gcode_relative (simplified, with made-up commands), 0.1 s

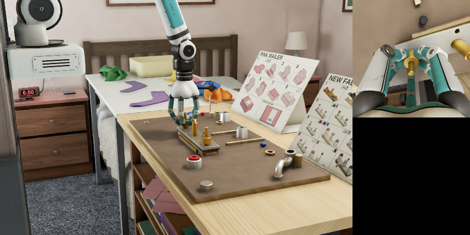R 521 30 71, 0 0 -100, -96 -28 0, 26, tips 0 -21 146, 20 -7 147, 13 17 146, -13 17 146, -20 -7 147. Base. Camera 5 -1262 457, 34 90 -26, 93 -36 -2

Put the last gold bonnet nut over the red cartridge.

G91 G1 X0.0 Y0.0 Z0.0 A0.0 B0.0 C2.9 S12.4
M100 (thumb) 0.0 -4.1 2.0
M100 (index) 6.5 -3.0 3.5
M100 (middle) 3.9 5.5 3.0
M100 (ring) -3.1 5.5 3.0
M100 (little) -6.1 -2.6 3.0
